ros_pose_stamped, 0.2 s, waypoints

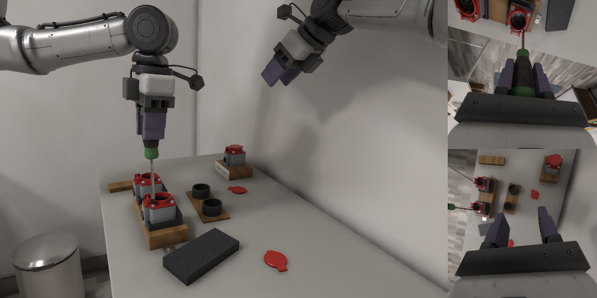R 293 -176 346, 29 60 -74, 91 -42 1, 50. L 83 20 243, -5 5 -100, -63 -78 0, 29. Base. Camera -353 -271 372, 91 30 -30, 33 -94 4
right_pose: {position: {x: 0.2933, y: -0.1756, z: 0.3457}, orientation: {x: -0.787, y: -0.502, z: -0.303, w: 0.190}}
right_gripper: {position: 0.0498}
left_pose: {position: {x: 0.0834, y: 0.0202, z: 0.2432}, orientation: {x: -0.942, y: 0.335, z: 0.032, w: 0.014}}
left_gripper: {position: 0.0288}
base: {forward: 0.0000, left: 0.0000, turn_left: 0.000}

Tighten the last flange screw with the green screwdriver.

right_pose: {position: {x: 0.2933, y: -0.1759, z: 0.3456}, orientation: {x: -0.788, y: -0.504, z: -0.301, w: 0.188}}
left_pose: {position: {x: 0.0851, y: 0.0211, z: 0.2422}, orientation: {x: -0.808, y: 0.588, z: 0.029, w: 0.020}}
left_gripper: {position: 0.0000}
base: {forward: 0.0001, left: -0.0002, turn_left: 0.001}
